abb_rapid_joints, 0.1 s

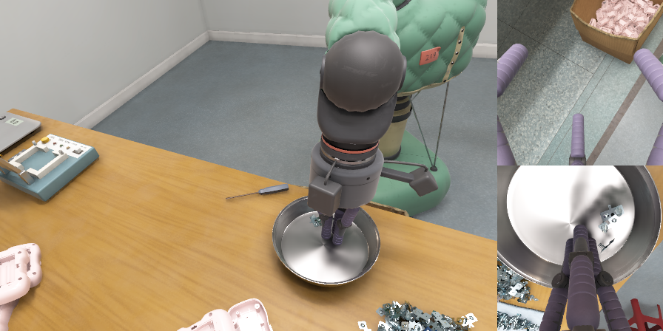R joints 33 70 -7 28 -20 72 55, 645 -616 778, 7 -10 -99, -99 -8 -6, 7. L joints 6 37 16 83 42 52 68, 600 49 855, 6 -79 -62, -98 -17 13, 102. Torso joints 109. Camera 868 -761 1171, -72 12 -68, 29 95 -14
T_ROB_R: MoveAbsJ [32.8,70.3,-7.2,28.1,-20.0,71.7,55.4], vmax, fine, tool0;
T_ROB_R: g_MoveTo 7.4;
T_ROB_L: MoveAbsJ [6.3,37.2,16.0,82.5,42.1,52.5,67.7], vmax, fine, tool0;
T_ROB_L: g_MoveTo 102.0;
Set_torso [109.2];

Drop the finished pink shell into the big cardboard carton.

T_ROB_R: MoveAbsJ [32.8,67.5,-5.7,31.7,-20.4,69.2,54.0], vmax, fine, tool0;
T_ROB_R: g_MoveTo 8.7;
